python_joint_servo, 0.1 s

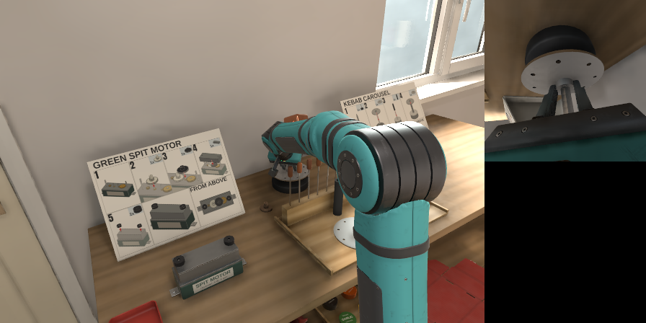R joints 8 9 104 -33 39 54, 819 -183 77, 46 -41 -79, 66 75 0, 31. Base. Camera -115 295 651, 85 -27 -46, -34 -94 -8
arm.servo_j([0.140, 0.149, 1.808, -0.568, 0.684, 0.937])
arm.gripper.move(0.031)
base.move(0.000, 0.000, 0.000)

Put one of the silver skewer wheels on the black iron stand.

arm.servo_j([0.140, 0.149, 1.809, -0.567, 0.684, 0.936])
arm.gripper.move(0.052)
